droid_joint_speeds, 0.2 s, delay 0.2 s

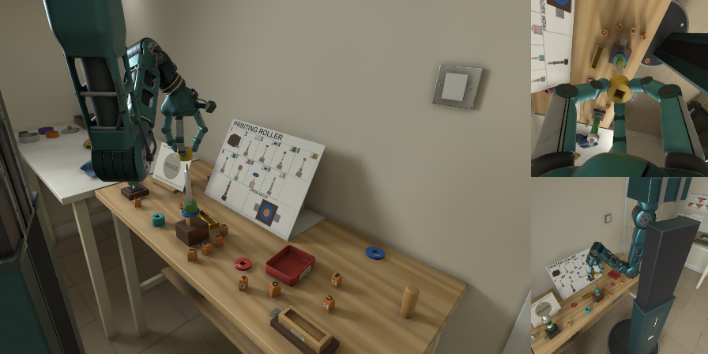R joints -66 0 135 -35 -107 -142, 252 233 1060, 0 0 -100, -99 -15 0, 34, tips 0 -25 152, 22 13 151, -22 13 151. Torso joints 836. Base. Camera 77 -596 1351, 41 82 -41, 90 -44 2

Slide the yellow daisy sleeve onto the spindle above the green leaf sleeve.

[0.00, -0.10, -0.15, 0.04, 0.22, 0.13, 0.87, 0.000, 0.000, 0.000, 0.000, 0.000, 0.000, 0.000, 0.000, 0.000, 0.000, 0.000, 0.000, 0.00]
